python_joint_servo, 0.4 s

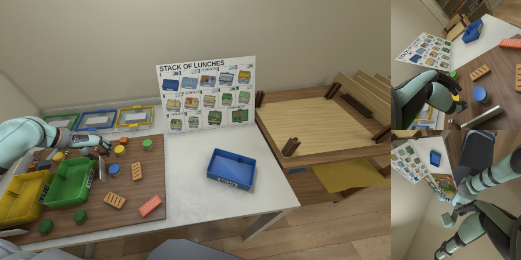R joints 142 135 -76 81 -60 152 -66, 138 -452 630, 38 83 41, -28 53 -80, 81, tips 13 -10 103, 18 89 104, 3 90 105. L joints -24 67 28 117 114 -75 -13, 330 431 111, 0 -1 -100, -78 63 -1, 22, tips 13 -22 105, 20 -56 106, 5 -56 105. Torso joints 247. Base. Head 16 42. Camera 133 23 571, 63 21 -75, 28 -96 -3
right.servo_j([2.478, 2.356, -1.324, 1.409, -1.055, 2.649, -1.149])
right.gripper.move(0.081)
right.move_thumb(0.013, -0.010, 0.103)
right.move_index(0.018, 0.089, 0.104)
right.move_middle(0.003, 0.090, 0.105)
left.servo_j([-0.414, 1.165, 0.483, 2.049, 1.985, -1.302, -0.232])
left.gripper.move(0.022)
left.move_thumb(0.013, -0.022, 0.105)
left.move_index(0.020, -0.056, 0.106)
left.move_middle(0.005, -0.056, 0.105)
torso.move(0.247)
base.move(0.000, 0.000, 0.000)
head.move(0.281, 0.727)

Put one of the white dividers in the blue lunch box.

left.servo_j([-0.397, 1.124, 0.448, 1.921, 2.113, -1.406, -0.518])
left.gripper.move(0.014)
left.move_thumb(0.013, -0.028, 0.103)
left.move_index(0.019, -0.051, 0.104)
left.move_middle(0.005, -0.053, 0.104)
